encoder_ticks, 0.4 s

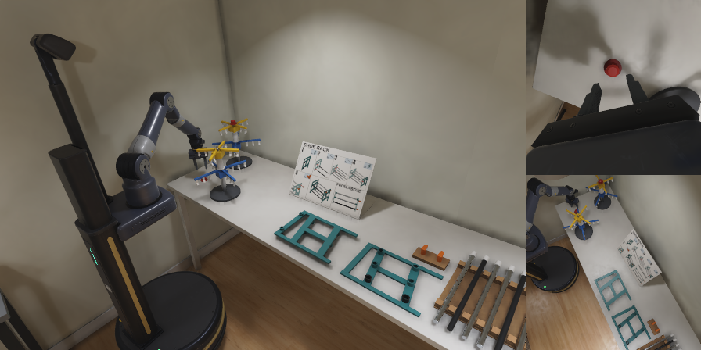R joints -21 63 70 0 46 -21, 560 195 94, 0 -1 -100, 68 -73 0, 48. Torso joints 567. Base. Camera -517 -1253 960, 66 58 -48, 62 -78 -10
1805,2770,2845,2044,2576,1808,48,567,0,0,2048

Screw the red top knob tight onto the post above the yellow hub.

1807,2791,2840,2052,2557,1801,48,567,0,0,2048
